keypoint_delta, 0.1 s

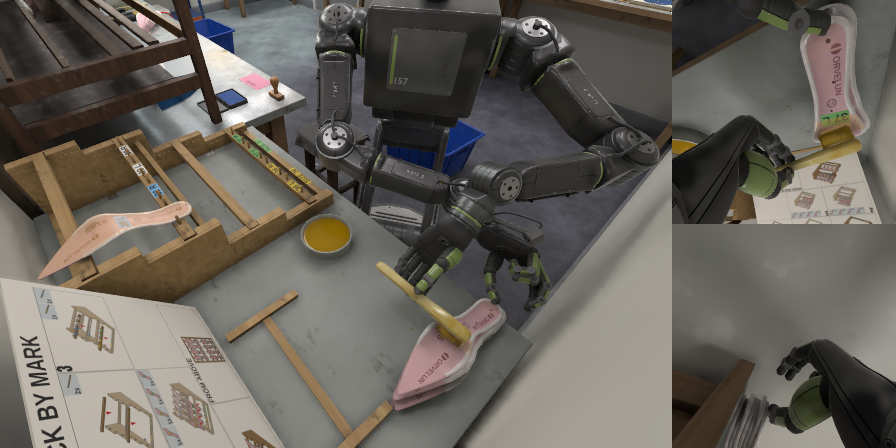R 314 540 295, -24 27 -93, 96 -10 -27, 40, tips 15 19 124, 23 74 125, 6 75 125, -10 40 66, -21 39 60. L 132 482 281, -62 3 -78, 20 -96 -20, 4, tips 12 -38 123, 21 -54 126, 5 -59 125, -13 -60 121, -28 -65 110. Base. Camera 1387, -1 75 67, 100 1 0

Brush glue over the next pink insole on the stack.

R499503500496503501504501498t511499500i500500501m500499500r500500499l500500500 L484496511499514501502505500t503488496i499507497m500501500r500504499l500500500
